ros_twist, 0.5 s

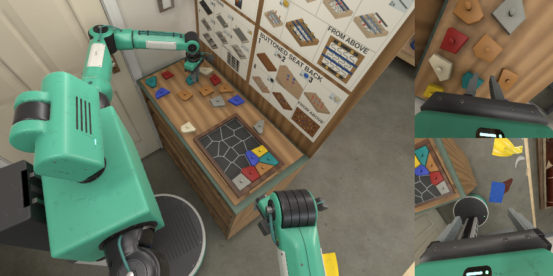R 402 -287 298, 0 0 -100, 0 -100 0, 110. L 537 518 91, 1 -3 -100, -83 -56 1, 27. Base. Camera 215 -320 965, 21 47 -86, 90 -44 -2

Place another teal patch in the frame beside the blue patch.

right_twist: {linear: {x: 0.000, y: 0.001, z: 0.000}, angular: {x: 0.00, y: 0.00, z: 0.00}}
right_gripper: {position: 0.110}
left_twist: {linear: {x: -0.008, y: 0.116, z: -0.060}, angular: {x: 0.03, y: 0.02, z: -0.01}}
left_gripper: {position: 0.027}
cmd_vel: {linear: {x: 0.000, y: 0.000}, angular: {z: 0.000}}
